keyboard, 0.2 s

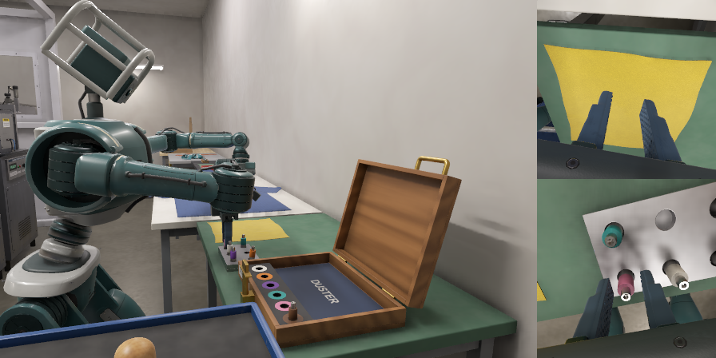R -119 341 1021, 0 100 0, 29 0 -96, 30. L -106 273 1391, 2 97 -25, 99 1 11, 30. Base. Camera 387, 0 15 99, 100 -1 0

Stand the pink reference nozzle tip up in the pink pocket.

R> a1 f1
